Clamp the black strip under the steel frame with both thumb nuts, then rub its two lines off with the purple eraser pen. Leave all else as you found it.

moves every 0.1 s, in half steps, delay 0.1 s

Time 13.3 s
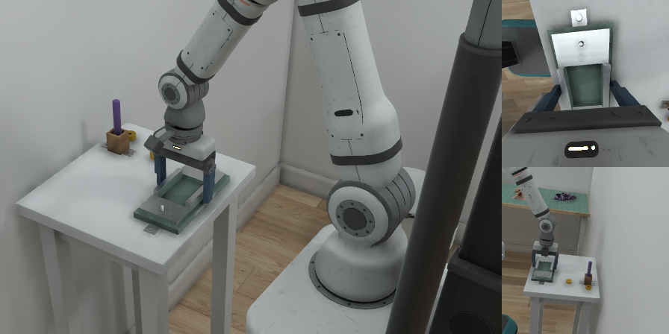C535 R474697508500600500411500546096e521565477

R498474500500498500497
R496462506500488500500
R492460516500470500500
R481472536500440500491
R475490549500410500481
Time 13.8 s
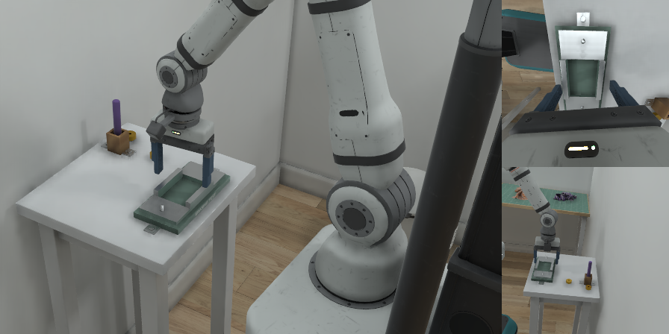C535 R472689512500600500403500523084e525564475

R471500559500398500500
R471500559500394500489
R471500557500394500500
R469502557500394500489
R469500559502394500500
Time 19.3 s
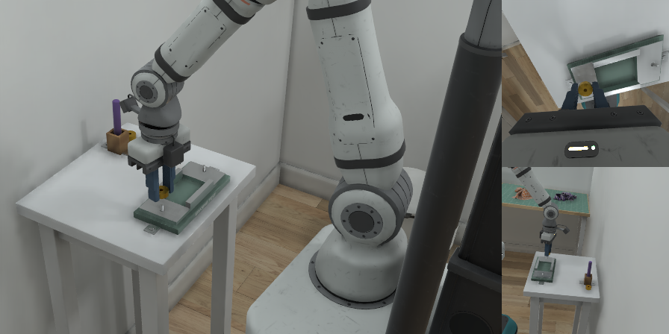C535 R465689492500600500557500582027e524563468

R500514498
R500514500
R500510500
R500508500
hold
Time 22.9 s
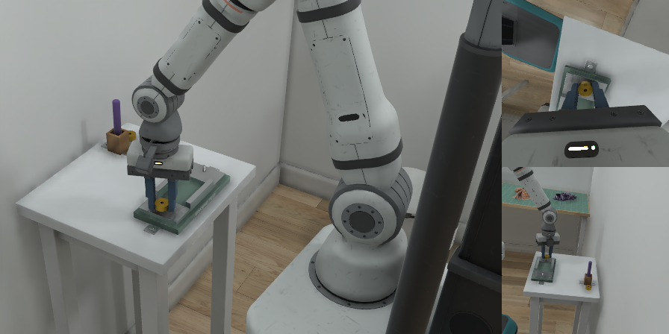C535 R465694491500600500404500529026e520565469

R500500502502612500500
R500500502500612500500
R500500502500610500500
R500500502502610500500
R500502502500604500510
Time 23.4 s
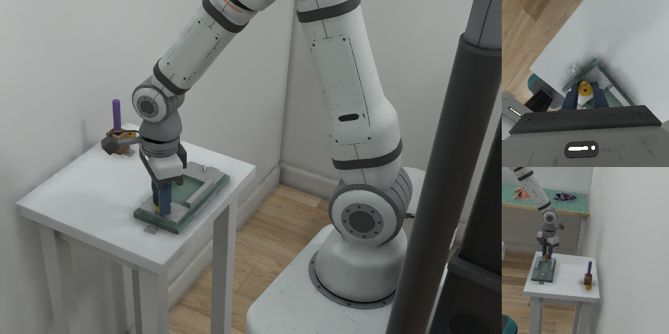C535 R465694491500600500477500597026e520565469

R500502502500566500500
hold
hold
R500498500500500500500
hold
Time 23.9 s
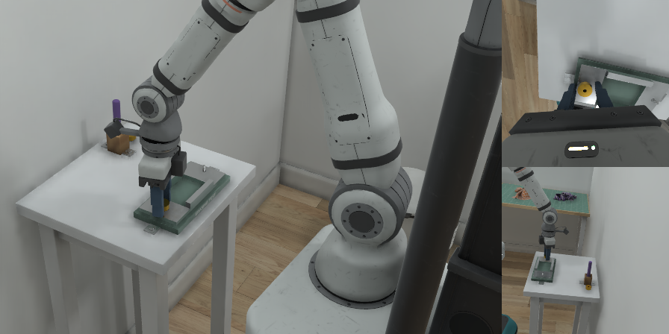C535 R465695492500600500516500599036e519565470

R500500500
hold
hold
R500500500500454500500
R500500500500406500500
R500498500500390500500
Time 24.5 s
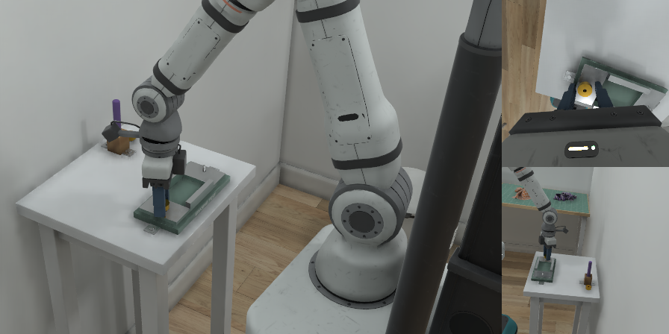C535 R465695492500600500483500598036e519565470

R500498500500390500500
R500500500500388500500
R500500500500388500500
R500500500500388500500
R500500500500388500500
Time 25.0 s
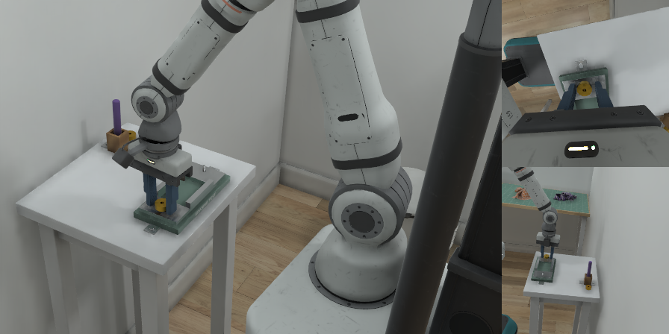C535 R465695492500600500406500534036e519565470

R500500500500390500500
R500500500500390500500
R502500498500388500500
R502500500500388500500
R500498500500388500500
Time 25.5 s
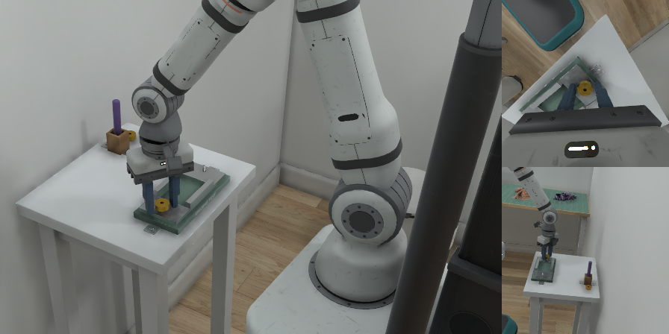C535 R465695491500600500423500436036e520565469

R500498500500388500500
R500500500500388500500
R500500500500390500500
R500500500500390500500
R500500500500388500500
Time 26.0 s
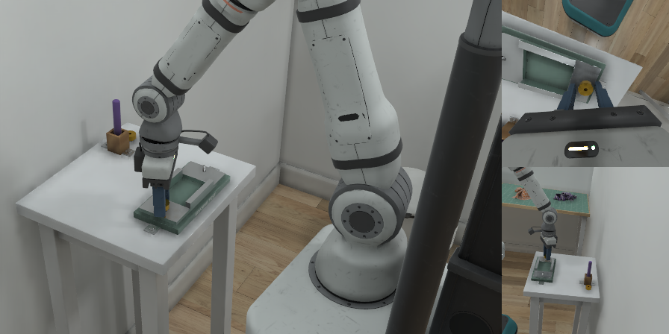C535 R465695491500600500517500401036e520565469

R500500500500388500500
R500500500500388500500
R500500500500388500500
R500500500500390500500
R500500500500390500500
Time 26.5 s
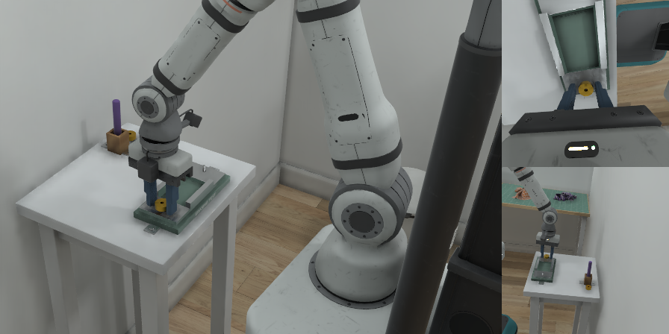C535 R465695491500600500594500465036e519565470

R500498500500388500500
R500498500500388500500
R500500500500390502500
R500500500500392502500
R500500500500400500464
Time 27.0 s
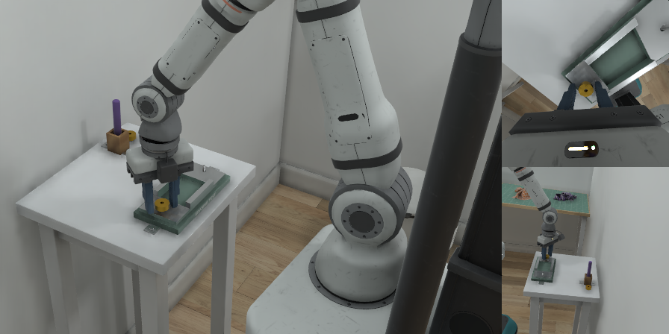C535 R465695491500600500578500563036e520565470

R500500500500436500500
R500500500500480500500
R502498500500540500500
R500500500500588500500
R500500500500608500500
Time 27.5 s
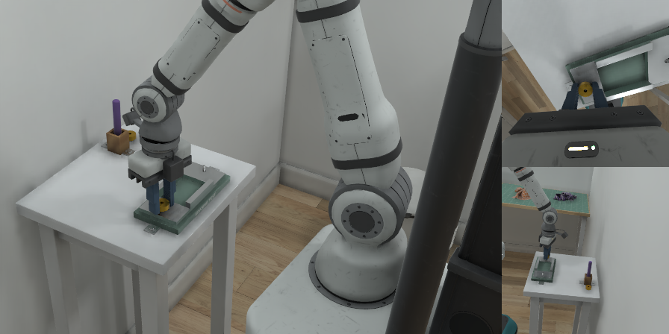C535 R465695492500600500580500560025e519565470

R500500500500610500500
R500500500500612500500
R498500500500612500500
R498500500500612500500
R498500500500612500500
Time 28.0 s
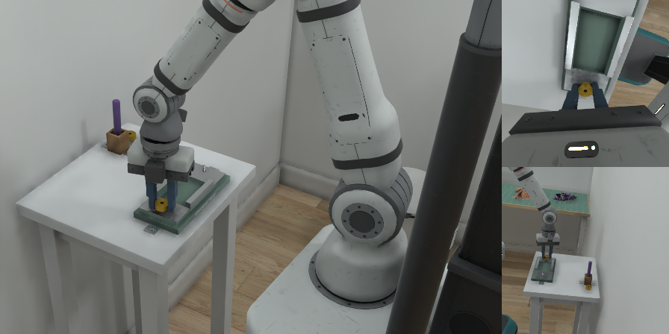C535 R465695492500600500592500461025e520565470

R496500500500612500500
R496500500500612500500
R496500500500612500500
R496500500500610500500
R496500500500610500500
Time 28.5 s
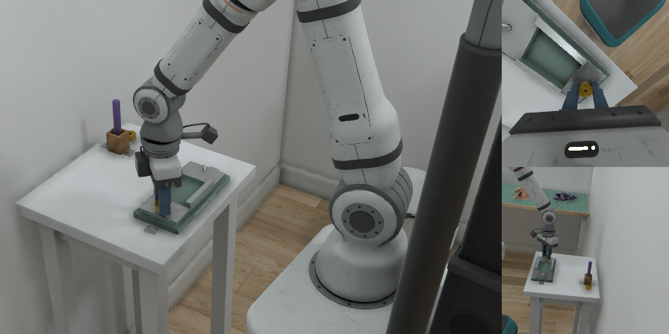C535 R465695491500600500513500401025e520565470

R496500502500612500500
R496500502500612500500
R496500502500612500500
R496500504500612500500
R496500504500612500500
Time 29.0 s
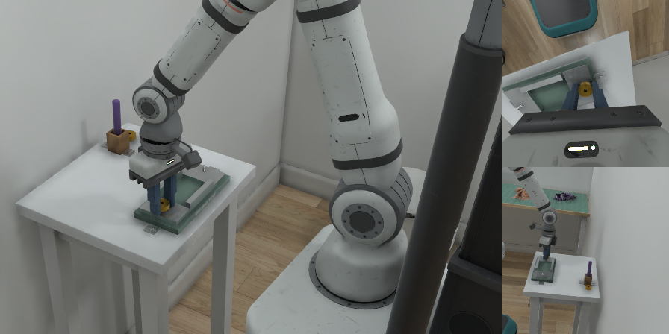C535 R465695491500600500420500440025e519565470

R496500504500612500500
R496500504502612500500
R498500504502610500500
R498500504500610500500
R498500504500612500500
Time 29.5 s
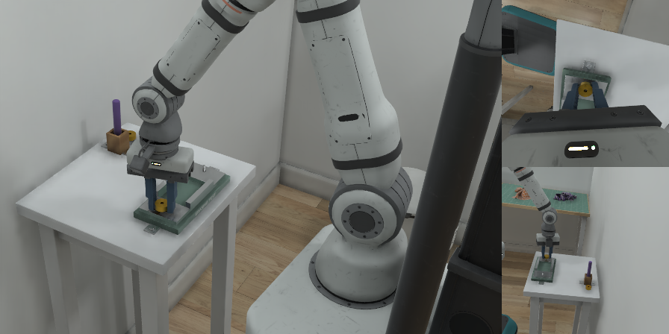C535 R465695491500600500408500538025e519565470

R500500504502612500500
R500500504502612500500
R500500504500612500500
R500500504500612500500
R500500502500604500511
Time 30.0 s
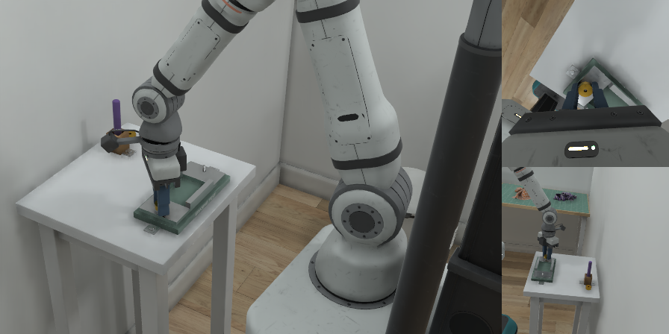C535 R465695491500600500488500599025e519565470

R500500502500564500500
R500498502500522500500
R500498502500504500500
R500500500
hold
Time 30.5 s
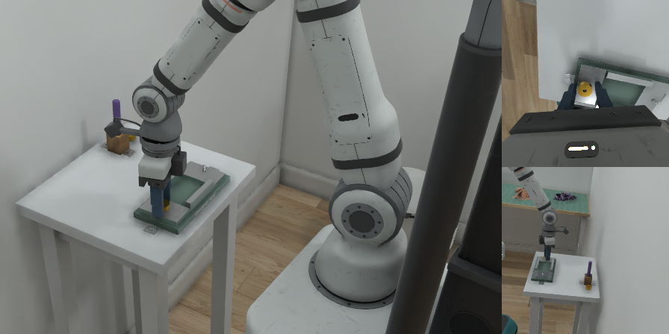C535 R465695492500600500517500599036e519565470

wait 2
R502500500500454500500
R502500500500406500500
R500498500500390500500
R500498500500390500500
R500500500500388500500
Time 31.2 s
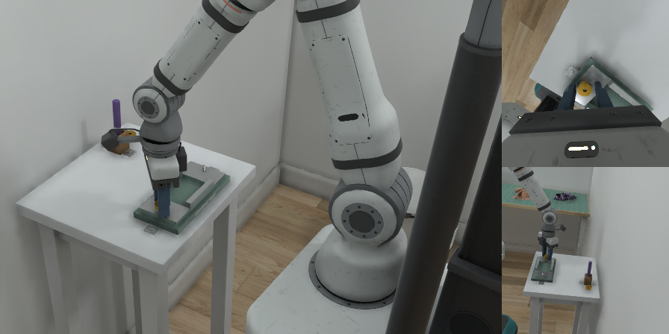C535 R465695492500600500453500589036e520565470

R500500500500388500500
R500500500500388500500
R500500500500388500500
R500500500500388500500
R500500500500390500500
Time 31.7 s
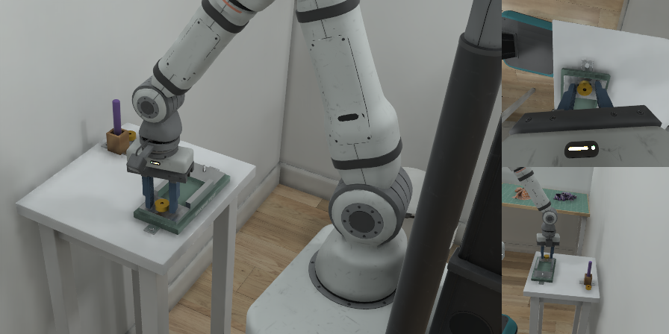C535 R465695492500600500400500503036e519565470

R500500500500390500500
R500500500500388500500
R500500500500388500500
R500498500500388500500
R500498500500388500500
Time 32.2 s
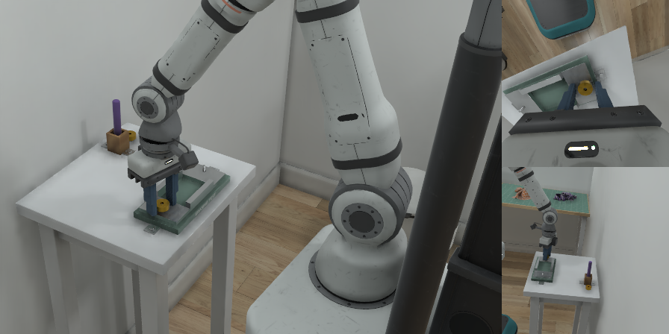C535 R465695492500600500447500415036e519565470

R500500500500390500500
R500500500500390500500
R500500500500388500500
R500500500500388500500
R500500500500388500500
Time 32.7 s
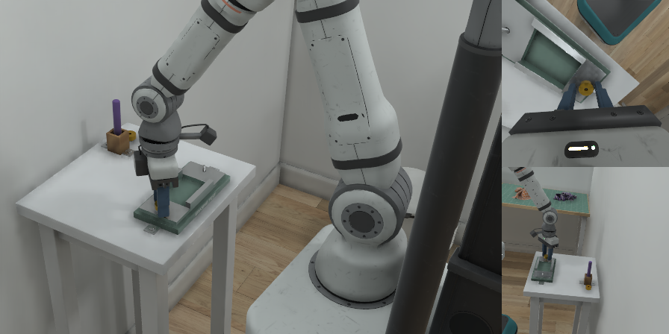C535 R465695492500600500547500412036e519565470

R500500500500388500500
R500500500500390500500
R500500500500390500500
R500498500500388502500
R500498500500388502500
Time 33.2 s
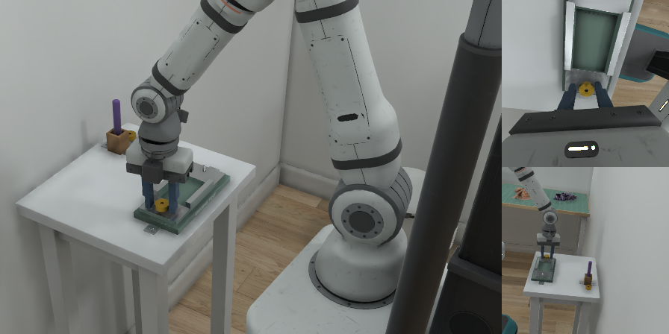C535 R465695492500600500600500496036e519565470

R500500500500390500500
R500500500500392500500
R500500500500400500464
R502500500500436500500
R500500500500480500500
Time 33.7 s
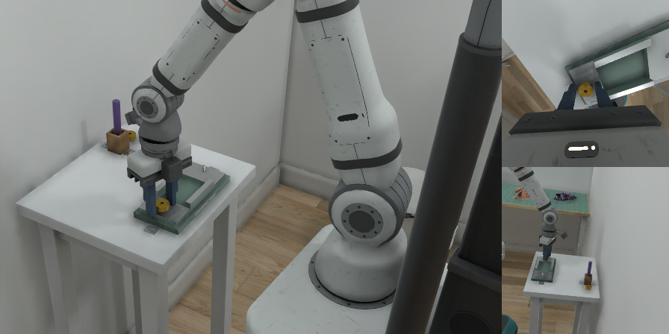C535 R465695492500600500560500580034e519565470

R500500500500540500500
R500500500500588500500
R500500500500608500500
R500500500500610500500
R498500498500612500500
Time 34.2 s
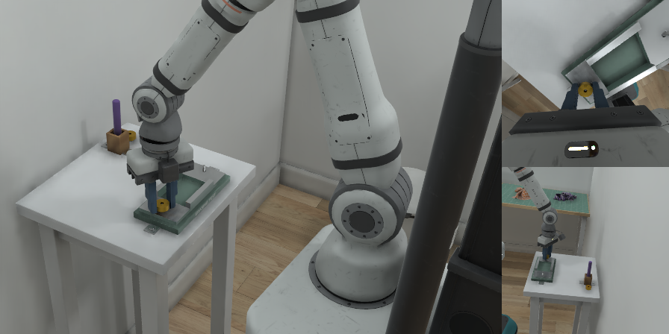C535 R465695492500600500594500533027e519565470

R498500498500612500500
R498500498500612500500
R496500498500612500500
R496500498500612500500
R496500500500612500500
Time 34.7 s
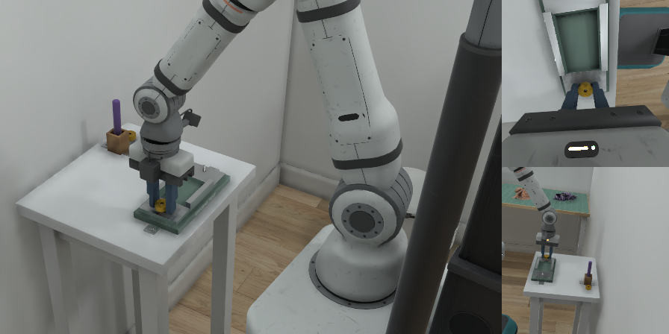C535 R465695492500600500576500434027e519565470

R494500500500612500500
R494500500500610500500
R494500500500610502500
R494500502500612502500
R494500502500612502500
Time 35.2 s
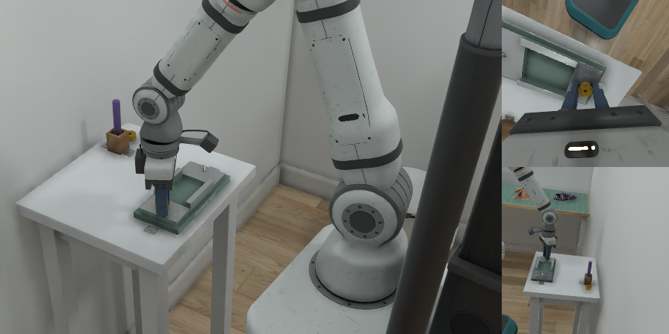C535 R466695491501600500481500402027e519565470

R494500504500612502500
R494500504500612502500
R494500504502612502500
R496500504502612500500
R496500506500612500500
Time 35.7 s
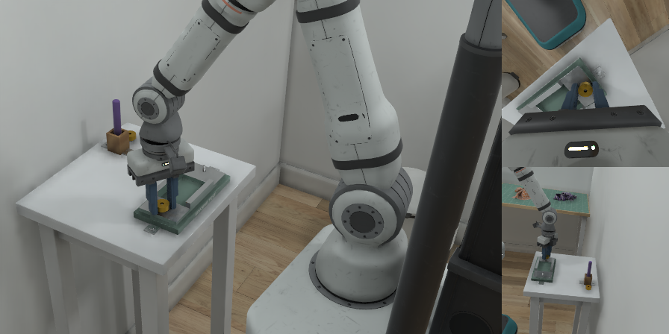C535 R465695491500600500405500467027e519565470

R496500506500610500500
R498500506502610500500
R498500506502612500500
R498500506502612500500
R500500504502612500500
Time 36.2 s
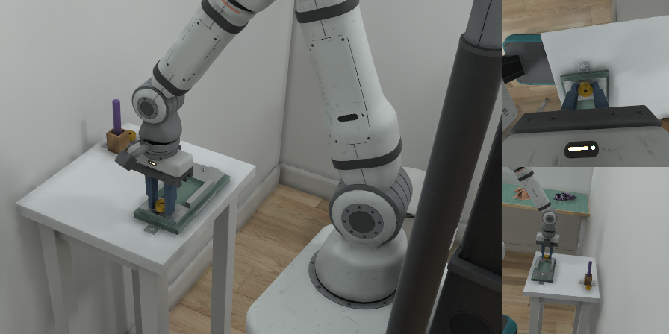C535 R465695491500600499424500565027e519565470

R500500504502612500500
R500500504502610498500
R500500504500602498510
R500500502500566500500
hold
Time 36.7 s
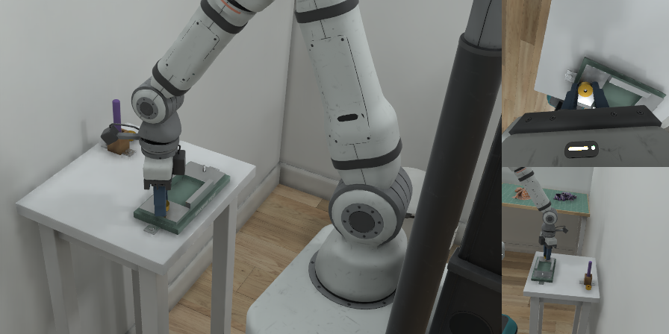C535 R465695491500600500512500599028e519565470

hold
hold
hold
R500498500500454500500
R500498500500408500500
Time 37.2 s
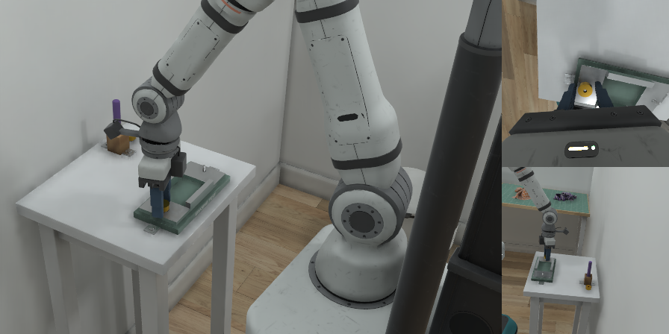C535 R465695492500600500503500600037e519565470

R500500500500390500500
R500500500500388500500
R500500500500388500500
R500500500500388500500
R500500500500388500500
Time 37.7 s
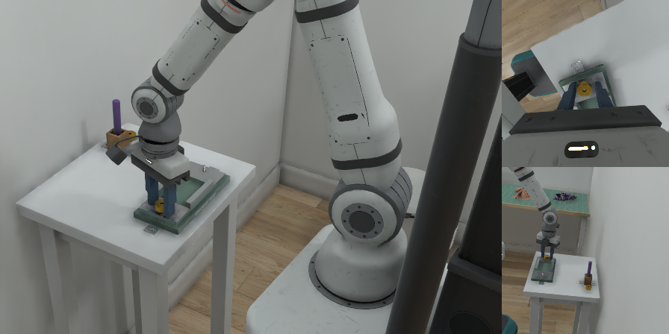C535 R465695492500600500415500553037e519565470

R500500500500390500500
R502500500500390500500
R502500500500388500500
R500498500500388500500
R500498500500388500500
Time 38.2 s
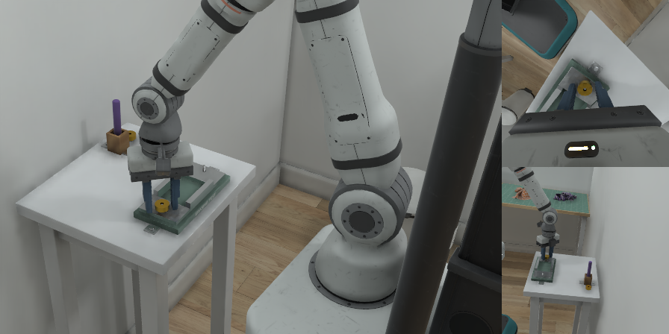C535 R465695492500600500412500453037e519565470

R500500500500388500500
R500500500500390500500
R500500500500390500500
R500500500500388500500
R500500500500388500500
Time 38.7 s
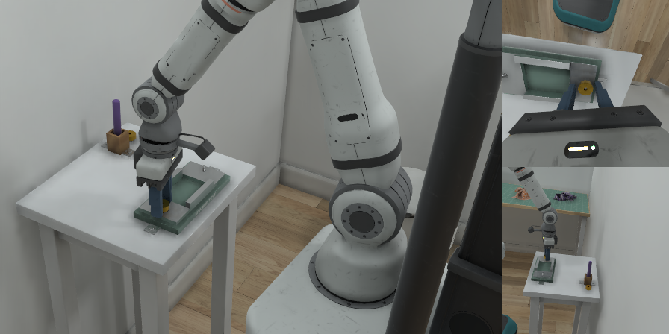C535 R465695492500600500496500400037e519565470

R500500500500388500500
R500500500500388500500
R500500500500390500500
R500500500500390500500
R500500500500388500500
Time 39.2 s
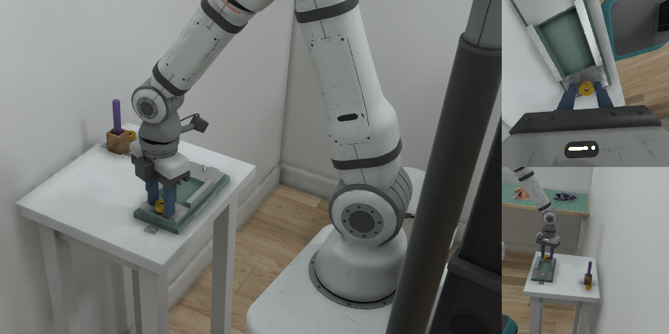C535 R465695492500600500584500446037e519565470

R500500500500388500500
R500498500500388500500
R500498500500388500500
R500500500500390502500
R500500500500392502500
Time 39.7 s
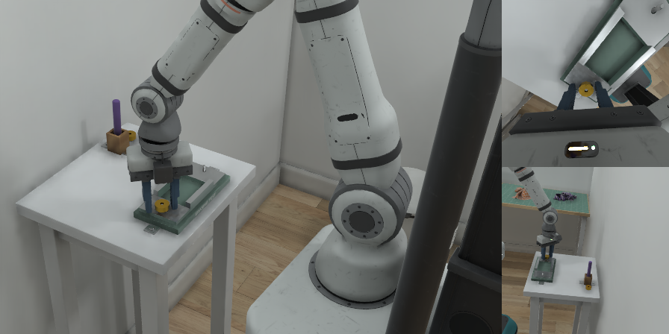C535 R465695492500600500589500546037e519565470

R500500500500400500463
R500500500500436500500
R500500500500482500500
R500498500500540500500
R500498500500586500500
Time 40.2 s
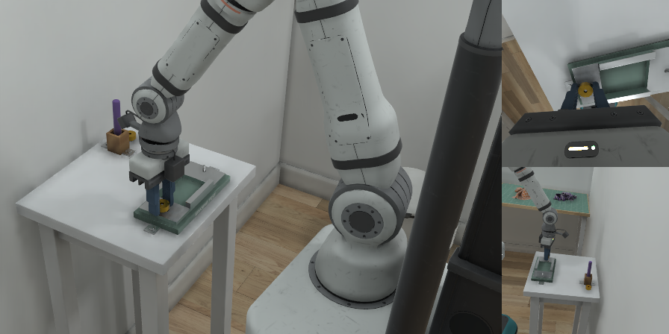C535 R465695492500600500567500575027e519565470

R500500498500608500500
R500500498500614500500
R498500498500614500500
R498500498500612500500
R496500498500612500500
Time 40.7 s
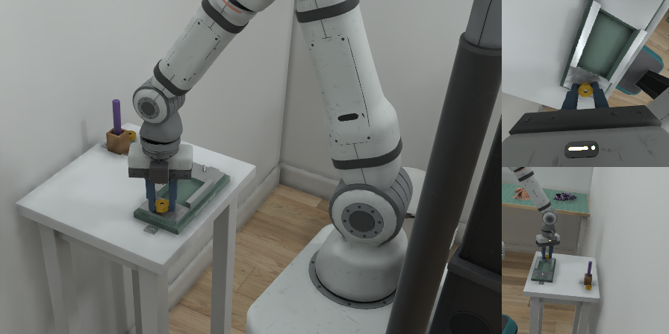C535 R465695492500600500598500482027e519565470

R496500498500614500500
R496500498500614500500
R494500498500614500500
R494500498500614502500
R494500500500612502500
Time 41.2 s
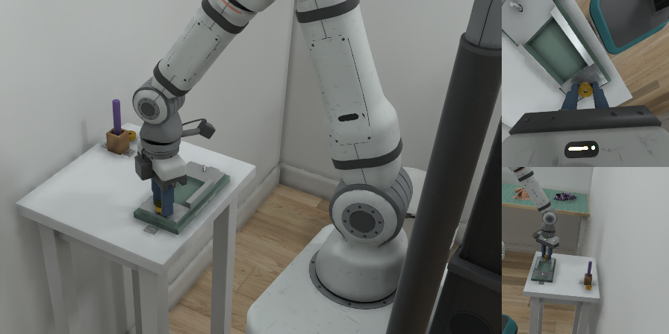C535 R466695492501600500533500406026e519565470

R494500500500612502500
R492500502500614502500
R492500502500614502500
R494500502500614502500
R496500502500612500500
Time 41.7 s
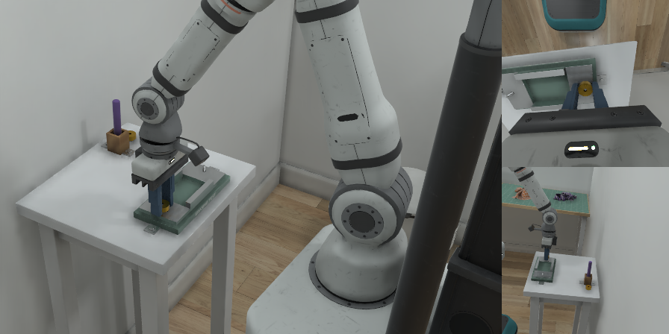C535 R465695491500600500435500424025e519565470

R496500502500612500500
R496500502502614500500
R496500502502614500500
R496500502502614500500
R496500502500614500500
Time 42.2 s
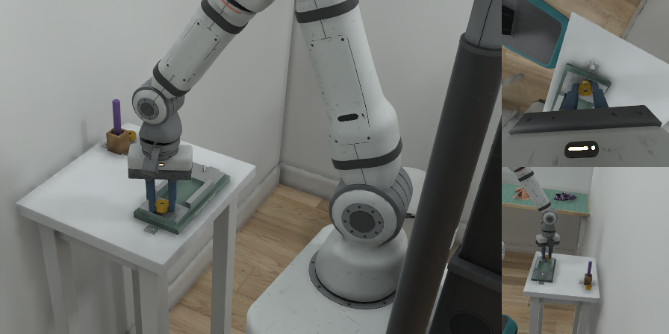C535 R465695491500600500402500518025e519565470

R496500502500612500500
R496500502500612500500
R496500502500614500500
R496500502500614500500
R496500502500614500500
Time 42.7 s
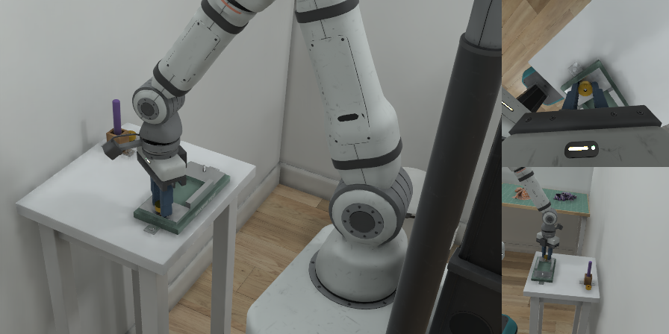C535 R465695491500600500466500594025e519565470

R496500502500606500511
R496498502500566500500
R498498502500524500500
R500500500
hold
